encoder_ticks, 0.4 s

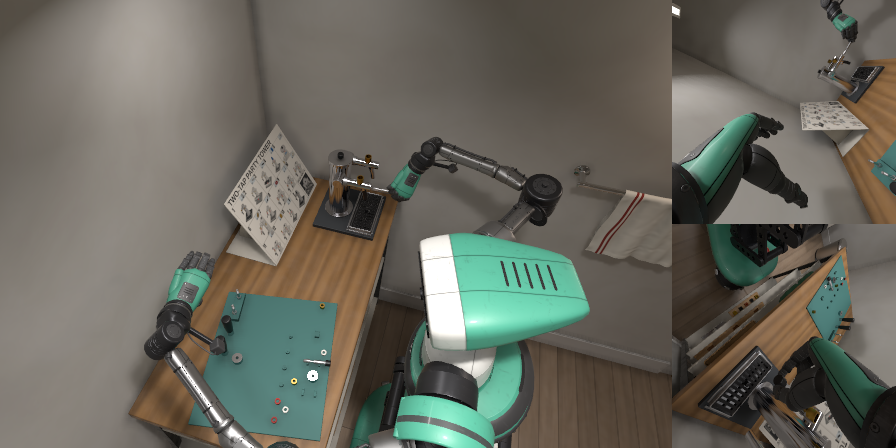R joints 84 128 -79 112 119 -69 -124, 282 -570 999, 48 -38 -79, 3 91 -42, 5, tips 14 31 124, 16 58 125, 7 45 62, -10 43 56, -22 42 51. L joints 88 30 -57 66 122 -60 -76, 642 30 1162, 42 -50 -76, 14 86 -49, 96, tips 15 12 123, 21 -106 124, 4 -106 125, -13 -107 122, -28 -104 102. Torso joints 252. Base. Camera 169 501 2084, 18 -62 -76, -95 -30 2
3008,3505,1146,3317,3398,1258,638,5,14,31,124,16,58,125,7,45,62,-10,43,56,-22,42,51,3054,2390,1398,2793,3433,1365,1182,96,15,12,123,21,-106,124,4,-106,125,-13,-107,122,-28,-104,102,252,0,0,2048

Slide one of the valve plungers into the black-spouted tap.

3010,3514,1143,3321,3400,1256,632,0,16,47,119,18,43,120,7,45,62,-10,42,56,-22,42,51,3054,2390,1398,2794,3433,1365,1182,96,15,12,123,21,-106,124,4,-106,125,-13,-107,122,-28,-104,102,252,0,0,2048
